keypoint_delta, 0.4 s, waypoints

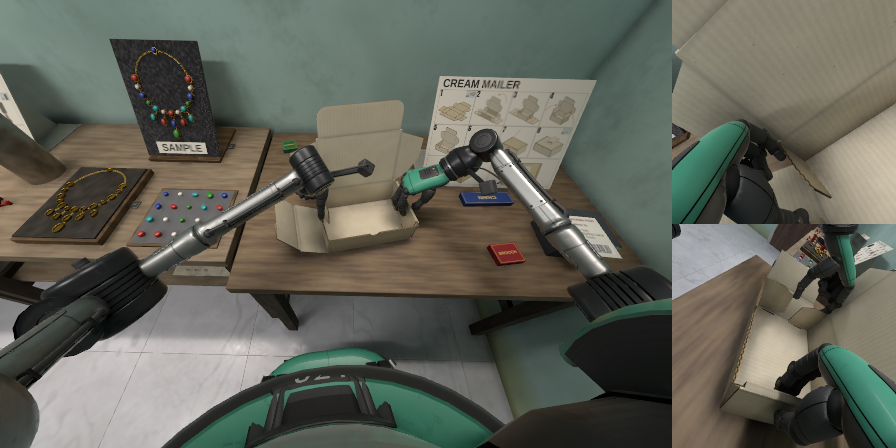R 195 467 375, -7 100 -6, -100 -7 4, 5, tips 9 36 124, 23 54 124, 7 57 125, -10 43 56, -22 41 51. L -40 451 380, 2 100 -5, 21 -5 -98, 39, tips 15 -9 124, 15 -82 125, 6 -43 74, -10 -40 66, -21 -39 60. Base. Head -7 49. Camera 524, 1 82 58, 100 -1 0

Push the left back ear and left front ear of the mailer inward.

R500499498496500501505501500t502507498i500500501m499494498r500500500l500500500 L500500500501500494499501506t500505500i499496500m500500500r500500500l500500500 B500500500 E500500
